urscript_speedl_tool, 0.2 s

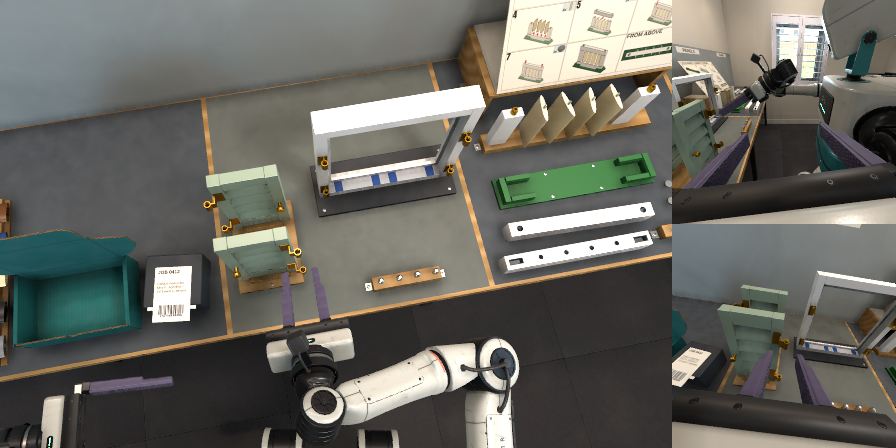R -61 849 167, -15 53 83, 98 0 18, 42. L -260 803 -73, 96 23 12, 16 -17 -97, 128. Camera 1081, 0 95 30, 100 0 0

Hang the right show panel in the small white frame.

speedl(in_tool([0.002, 0.000, 0.001, 0.00, 0.00, 0.00]), a=5) # right
rq_move(172) # right
speedl(in_tool([0.000, 0.000, 0.000, 0.00, 0.00, 0.00]), a=5) # left
rq_move(0) # left
